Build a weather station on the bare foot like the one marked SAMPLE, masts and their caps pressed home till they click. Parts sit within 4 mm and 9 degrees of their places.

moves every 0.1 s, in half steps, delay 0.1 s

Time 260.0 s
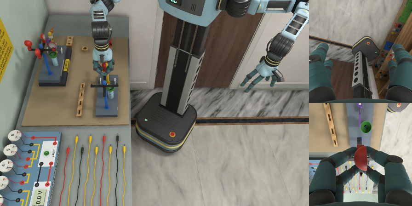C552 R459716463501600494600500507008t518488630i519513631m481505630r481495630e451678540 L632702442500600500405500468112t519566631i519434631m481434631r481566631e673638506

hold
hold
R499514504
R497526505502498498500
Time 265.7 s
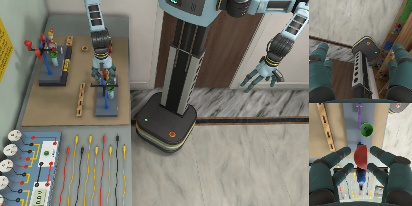C552 R459727462503600496600498506033t519475631i519525631m481522631r481478631e445657539 L632702442500600500405500468112t519566631i519434631m481434631r481566631e673638506

hold
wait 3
R498490502
R498476502
R501458504
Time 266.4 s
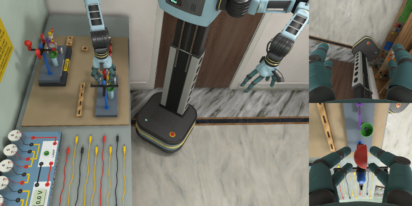C552 R459726462503600496600498506033t519475631i519525631m481524631r481476631e445657539 L632702442500600500405500468112t519566631i519434631m481434631r481566631e673638506

R501446504
R499438506
R500432512
R497444535
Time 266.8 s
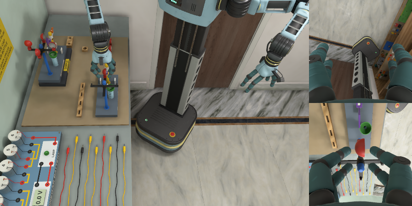C552 R459718463503600495600498506033t519475631i519525631m481524631r481476631e444654540 L632702442500600500405500468112t519566631i519434631m481434631r481566631e673638506

R496472571e472478560
R492504604500500500500e466492587
R493530624500500500500e466502608
R492544630
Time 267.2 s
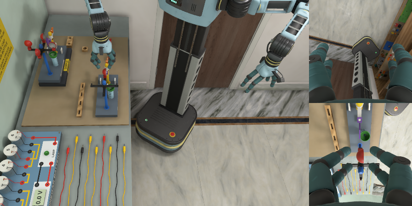C552 R458713474502600495600498506033t519475631i519525631m481524631r481476631e440651549 L632702442500600500405500468112t519566631i519434631m481434631r481566631e673638506

R492550632500500500500
R494552630
R496554630
R496554630
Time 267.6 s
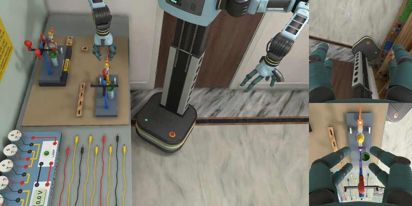C552 R457722495502600494600499506033t519475631i519525631m481524631r481476631e436652568 L632702442500600500405500468112t519566631i519434631m481434631r481566631e673637506

R494552630500498500500
R494552630
R493552628
R495556626500500502500
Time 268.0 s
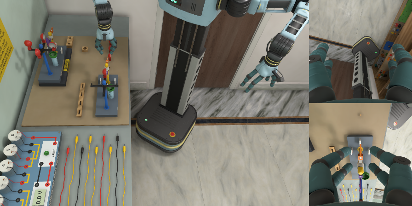C552 R456731517501600493600499506033t519475631i519525631m481524631r481476631e438653589 L632702442500600500405500468112t519566631i519434631m481434631r481566631e673637506

R494564620
R497576607
R496584591500500500500
R497588569
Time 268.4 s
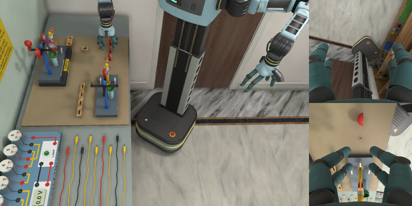C552 R455742536501600493600500506033t519475631i519525631m481524631r481476631e444651605 L632702442500600500405500468112t519566631i519434631m481434631r481566631e673637505

R498584547
R500574528
R500560514
R501540508
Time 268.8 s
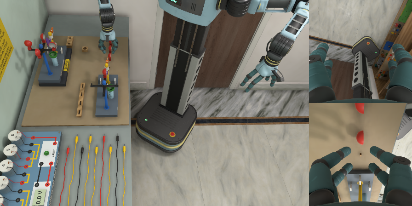C552 R454756544501600493600500507033t519475631i519525631m481524631r481476631e444651605 L632702442500600500405500468112t519566631i519434631m481434631r481566631e673637506

R501522504
R500508502
hold
hold
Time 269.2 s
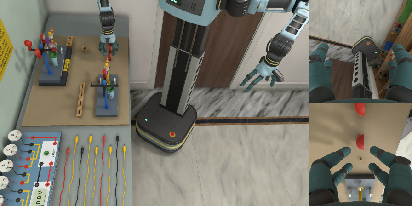C552 R454760544501600493600500506033t519475631i519525631m481524631r481476631e443653603 L632702442500600500405500468112t519566631i519434631m481434631r481566631e673637506

hold
hold
hold
R502500500
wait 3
R500524500
R500548500
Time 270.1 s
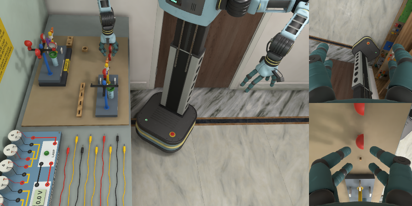C552 R454760544501600493600500506033t519475631i519525631m481524631r481476631e443654603 L632702442500600500405500468112t519566631i519434631m481434631r481566631e673637506

R500568502498498502500
R500570502
R500560502e489526461
R502546502
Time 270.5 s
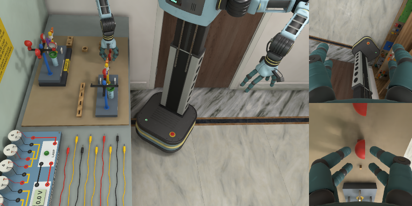C552 R454771544500600493600501507033t519475631i519525631m481524631r481476631e441658597 L632702442500600500405500468112t519566631i519434631m481434631r481566631e673637506

R500528502
R500512502500500500500
hold
R500500502
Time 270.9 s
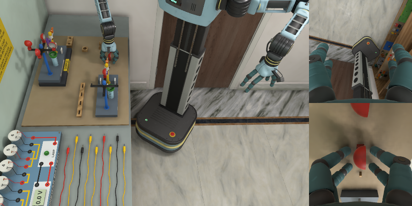C552 R454776544500600493600500507033t519475631i519525631m481524631r481476631e440661593 L632702442500600500405500468112t519566631i519434631m481434631r481566631e673638506

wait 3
Rt500504500i500495500m500495500r500505500
hold
Rt500504500i500495500r500505500
Rt500504500i500495500m500495500r500505500
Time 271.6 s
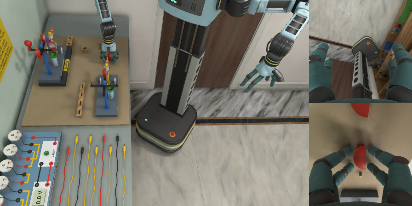C552 R454776544500600493600501507026t519479631i519521631m481521631r481479631e440661593 L632702442500600500405500468112t519566631i519434631m481434631r481566631e673638506

Rt500504500i500495500m500495500r500505500
Rt500504500i500495500m500495500r500505500
Rt500504500i500495500m500495500r500505500
Rt500504500i500495500m500495500r500505500
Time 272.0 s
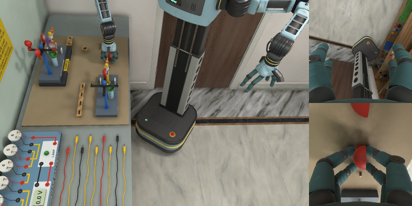C552 R454776544500600493600501507016t519484631i519515631m481515631r481485631e440661593 L632702442500600500405500468112t519566631i519434631m481434631r481566631e673638506

Rt500504500i500495500m500495500r500505500
Rt500502500i500500499m500495500r500505500
Rt500499500i500500499m500495500r500505500
Rm500495500r500505500
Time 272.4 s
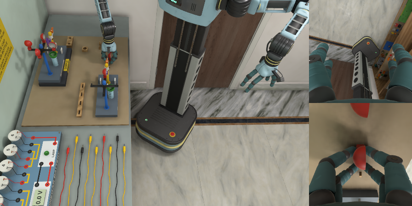C552 R454776544500600493600501507012t519486631i519514631m481510631r481491631e440661593 L632702442500600500405500468112t519566631i519434631m481434631r481566631e673638506

Rm500495500r500505500
Rt500506498i500492497m500494497r500506497
Rt500511496i500484493m500486492r500514492
Rt500515493i500477489m500480487r500520487
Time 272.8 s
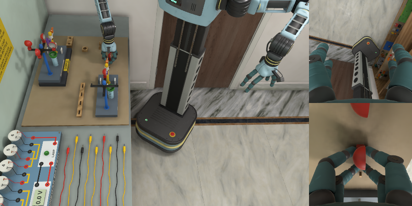C552 R454776544500600493600501507010t519487630i519513631m481506631r481494631e440661593 L632702442500600500405500468112t519566631i519434631m481434631r481566631e673638506

R500496502t500514494
R500484502m500481489r500519489
R500468498500498500500
R497450490500490500500
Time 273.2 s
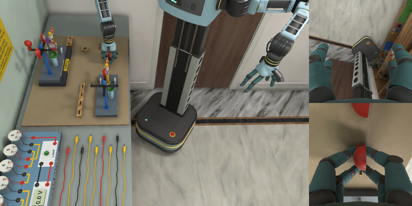C552 R454774544500600493600501507008t519488630i519512630m481505630r481495630e440660593 L632702442500600500405500468112t519566631i519434631m481434631r481566631e673638506

R489440477500480500500
R478432455500468500500
R466430432500460500500
R456432415500456500500
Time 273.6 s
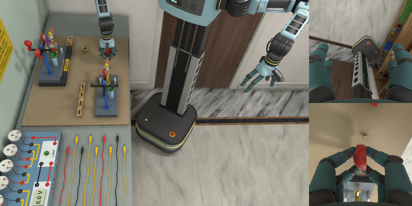C552 R452764539501600493598501520008t519488630i519512630m481505630r481495630e441657597 L632702442500600500405500468112t519566631i519434631m481434631r481566631e673638506

R451436408500454500500
R450438404500452500500
R450438404500452500500
R452438404500452500500e483492436
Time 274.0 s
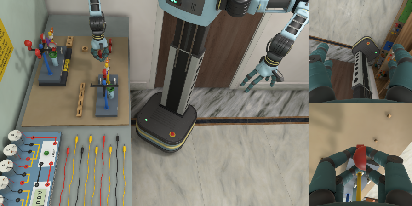C552 R444754523503600494589500545008t519488630i519512630m481505630r481495630e439656592 L632702442500600500405500468112t519566631i519434631m481434631r481566631e673638506

R454438403500452500500
R462436400498452502500
R472434399498452502500
R484434397498452500500
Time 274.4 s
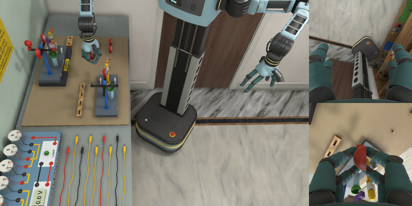C552 R437743507505600495573500568008t519488630i519512630m481505630r481495630e436655580 L632702442500600500405500468112t519566631i519434631m481434631r481566631e673638506

R496434396500452500500
R510434396500452500500
R522436396500452502500
R532436397498452502500
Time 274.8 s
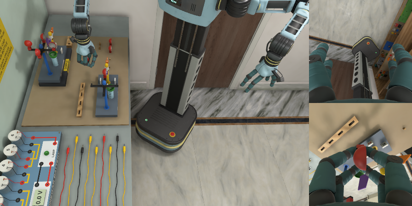C552 R436732489506600496551500586008t519488630i519512630m481505630r481495630e436654566 L632702442500600500405500468112t519566631i519434631m481434631r481566631e673638506

R538438398498452500500
R541438400498452500500
R541440402498452500500
R542442405498454500500
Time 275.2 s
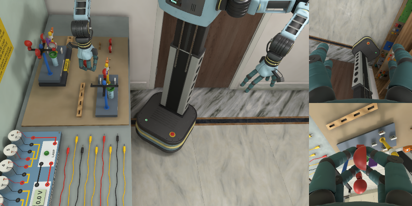C552 R442722471507600498525500597008t519488630i519512630m481505630r481495630e439652550 L632702442500600500405500468112t519566631i519434631m481434631r481566631e673638506

R538448410498458500500
R534462421498462500500
R527480434500468500500
R518502457498478502500
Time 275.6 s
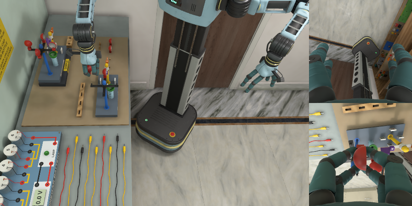C552 R448714456507600500501500600008t519488630i519512630m481505630r481495630e447650534 L632702442500600500405500468112t519566631i519434631m481434631r481566631e673638506

R509518479498486502500
R503520494
hold
hold
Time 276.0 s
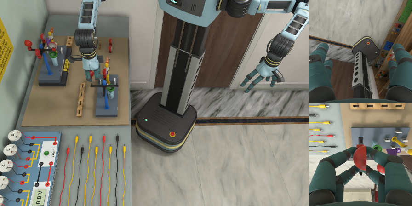C552 R450716452507600500493500600008t519488630i519512630m481505630r481495630e452651528 L632702442500600500405500468112t519566631i519434631m481434631r481566631e673638506

hold
hold
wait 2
R499498506
hold
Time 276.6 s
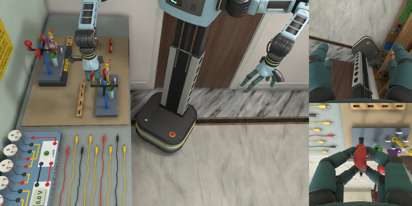C552 R450716451506600500493501600008t519488630i519512630m481505630r481495630e452652528 L632702442500600500405500468112t519566631i519434631m481434631r481566631e673638506

hold
hold
hold
R501514506
R501528508496500499500
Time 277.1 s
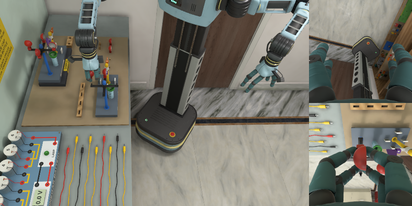C552 R450716452506600500493501600008t519488630i519512630m481505630r481495630e451652528 L632702442500600500405500468112t519566631i519434631m481434631r481566631e673638506

R501536508
R501532506496500501500
R501520504496500501500
R501510504
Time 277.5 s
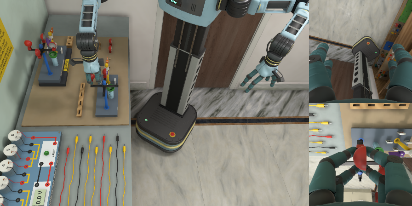C552 R450722452507600498493503600008t519488630i519512630m481505630r481495630e451654529 L632702442500600500405500468112t519566631i519434631m481434631r481566631e673638506

hold
hold
hold
R498502502
R498504502500502500500
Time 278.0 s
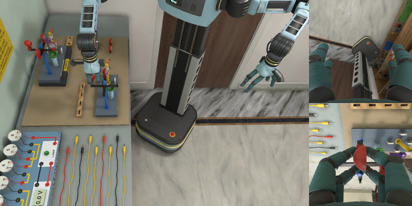C552 R450723452507600497493504600008t519488630i519512630m481505630r481495630e450654530 L632702442500600500405500468112t519566631i519434631m481434631r481566631e673638506

R498506502
R498506502
hold
R501504504
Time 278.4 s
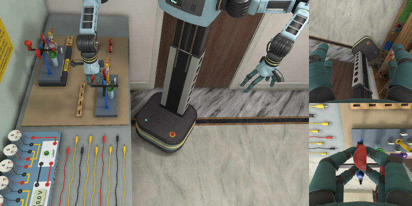C552 R450724452507600497493503600008t519488630i519512630m481505630r481495630e451655529 L632702442500600500405500468112t519566631i519434631m481434631r481566631e673638506

hold
R501502504
R501502504
R501504504
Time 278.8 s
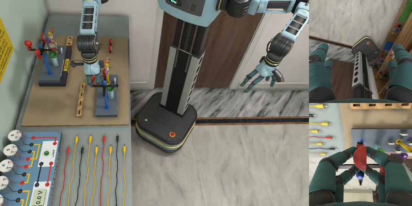C552 R450724452507600497493503600008t519488630i519512630m481505630r481495630e451655529 L632702442500600500405500468112t519566631i519434631m481434631r481566631e673638506

R501504504
R500504502
R498502502
hold
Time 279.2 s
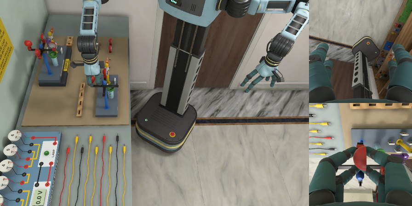C552 R450725452507600497493503600008t519488630i519512630m481505630r481495630e451655529 L632702442500600500405500468112t519566631i519434631m481434631r481566631e673638506

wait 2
R501506504
R501512504
R500512502
hold
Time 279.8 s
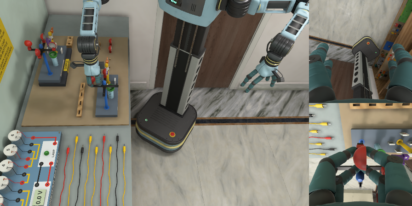C552 R450726452507600497493503600008t519488630i519512630m481505630r481495630e451656529 L632702442500600500405500468112t519566631i519434631m481434631r481566631e673638506

hold
R501500504
hold
hold
Rt500506498i500488495m500490495r500510495
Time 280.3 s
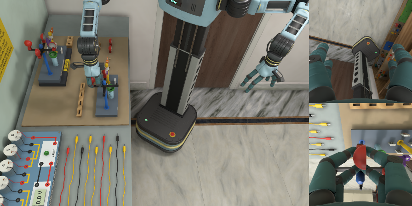C552 R450727452506600497493503600008t519488630i519512630m481505630r481495630e451656529 L632702442500600500405500468112t519566631i519434631m481434631r481566631e673638506

Rt500501500i500501500m500499500r500499500
Rt500498500i500502500m500502500r500498500
Rt500496500i500504500m500504500r500496500
Rt500489500i500510500m500515500r500486500
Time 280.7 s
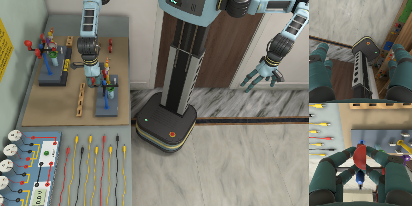C552 R450727452506600497493503600012t519487630i519514631m481507630r481493630e451656529 L632702442500600500405500468112t519566631i519434631m481434631r481566631e673638506

Rt500487500i500512500m500516500r500485500
Rt500493501i500507501m500513501r500487501
Ri500503500
hold
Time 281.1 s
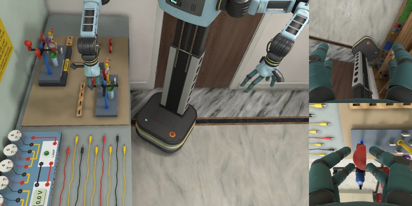C552 R450727452506600497493503600033t519475631i519524631m481521631r481479631e451657529 L632702442500600500405500468112t519566631i519434631m481434631r481566631e673638506

Rr500498500
Rm500501500
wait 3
R499490504
R499474504
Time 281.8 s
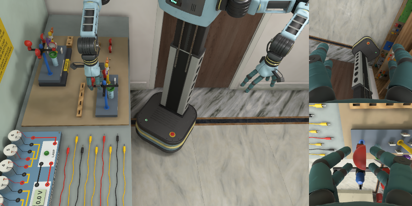C552 R450727452507600497493503600033t519475631i519525631m481524631r481476631e451656529 L632702442500600500405500468112t519566631i519434631m481434631r481566631e673638506

R498458502
R500446502e496470501
R499438506500498500500
R500430512500494500500
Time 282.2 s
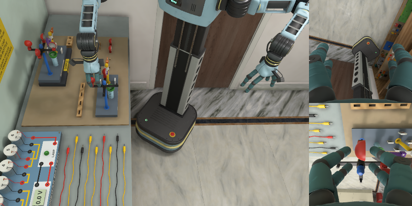C552 R450721452506600497493504600033t519475631i519525631m481524631r481476631e450654529 L632702442500600500405500468112t519566631i519434631m481434631r481566631e673638506

R495440537500486498500
R490464574502476498500
R485492609501468496500
R482516632503462495500
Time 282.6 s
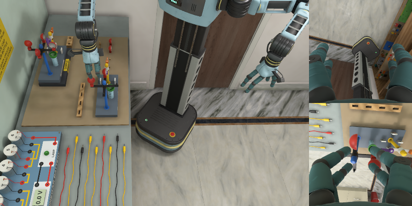C552 R449712459507600497485504599033t519475631i519525631m481524631r481476631e446649535 L632702441499600500405500468112t519566631i519434631m481434631r481566631e673638506

R481530638503458495500
R481538640503458495500
R483540640503458495500
R483540638503458495500
